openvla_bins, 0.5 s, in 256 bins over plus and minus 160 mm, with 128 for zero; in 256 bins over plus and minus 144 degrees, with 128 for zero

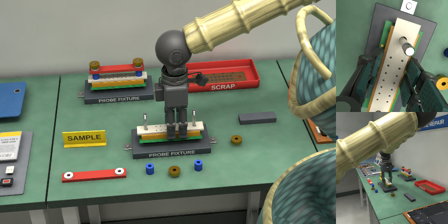R 20 37 1433, 3 79 61, 9 61 -79, 37. Camera 963, -3 -79 -61

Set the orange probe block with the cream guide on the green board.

128 129 129 128 128 128 110
